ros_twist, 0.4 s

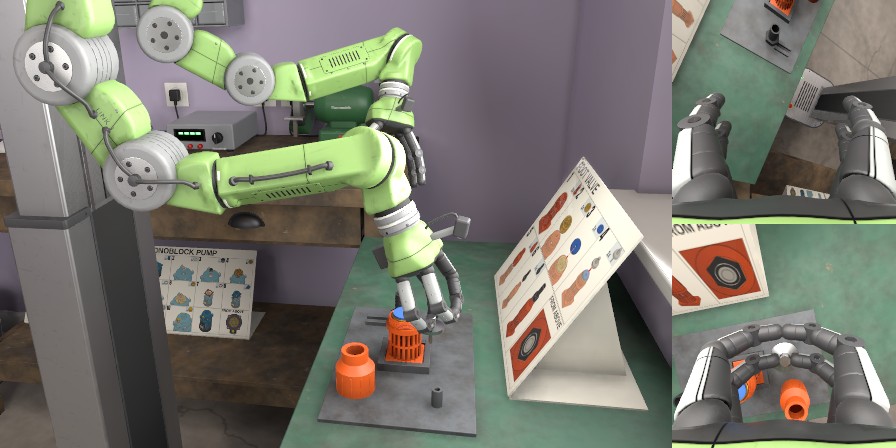R 536 -183 132, 43 -8 -90, -17 -99 0, 0, tips 18 -8 131, 18 5 130, -18 14 131, -18 -13 131. L 404 213 235, -8 -46 -88, -89 -37 27, 126, tips 18 74 147, 18 -74 147, -18 -74 147, -18 74 147. Base. Camera 536 -963 564, -18 92 -34, 98 18 -3

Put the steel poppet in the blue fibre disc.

right_twist: {linear: {x: -0.089, y: 0.191, z: 0.015}, angular: {x: 0.00, y: 0.01, z: 0.19}}
right_gripper: {position: 0.000}
right_thumb: {thumb_x: 0.000, thumb_y: 0.000, thumb_z: 0.000}
right_index: {index_x: 0.000, index_y: 0.000, index_z: 0.000}
right_middle: {middle_x: 0.000, middle_y: 0.000, middle_z: 0.000}
right_ring: {ring_x: 0.000, ring_y: 0.000, ring_z: 0.000}
left_twist: {linear: {x: -0.001, y: 0.000, z: 0.000}, angular: {x: 0.00, y: 0.00, z: 0.00}}
left_gripper: {position: 0.126}
left_thumb: {thumb_x: 0.000, thumb_y: 0.000, thumb_z: 0.000}
left_index: {index_x: 0.000, index_y: 0.000, index_z: 0.000}
left_middle: {middle_x: 0.000, middle_y: 0.000, middle_z: 0.000}
left_ring: {ring_x: 0.000, ring_y: 0.000, ring_z: 0.000}
cmd_vel: {linear: {x: 0.000, y: 0.000}, angular: {z: 0.000}}
